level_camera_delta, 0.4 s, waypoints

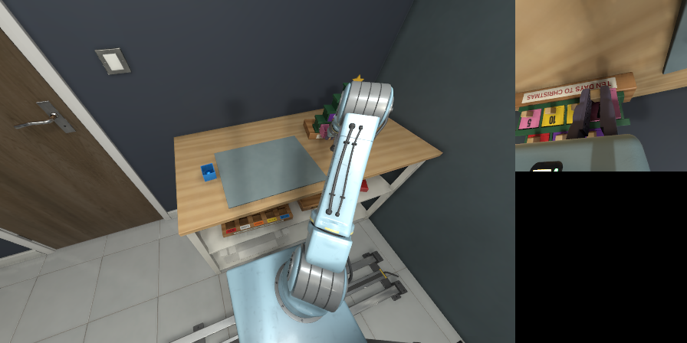R 356 553 720, -1 88 48, -100 1 -4, 14. Base. Camera 625, 0 75 66, 100 0 0

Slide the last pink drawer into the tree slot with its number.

R499500510501501500486 B500500500
